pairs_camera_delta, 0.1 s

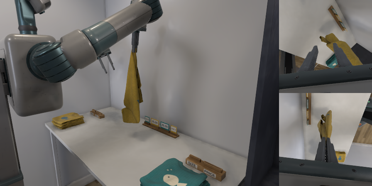R -31 -267 1126, -8 94 33, -77 16 -62, 3. L -221 -171 1330, 42 90 -10, 91 -42 6, 50. Base. Camera 582, -2 -97 -22

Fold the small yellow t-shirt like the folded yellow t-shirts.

R: position x=+2 y=-1 z=-3 rotation rx=-1.1 ry=-0.2 rz=-1.1 grip=-2 | L: position x=-1 y=+32 z=+0 rotation rx=-11.1 ry=-5.5 rz=-4.2 | base forward=+0 left=+0 turn_left=+0.0
